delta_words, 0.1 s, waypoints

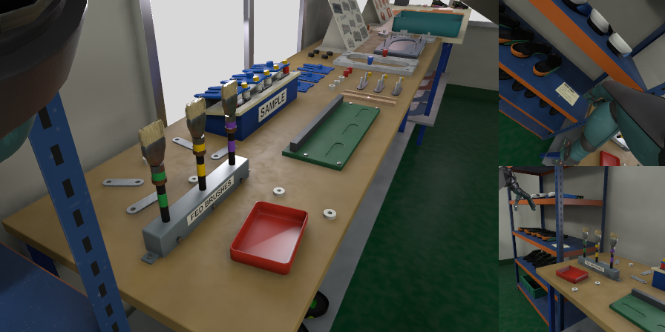R -120 135 72, 0 100 0, -87 0 49, 93, tips 15 -10 122, 21 103 119, 4 105 123, -13 105 119, -28 101 98. Camera 480, 0 53 85, 100 0 0

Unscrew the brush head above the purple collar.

R up 13 away 1 tipaway 0
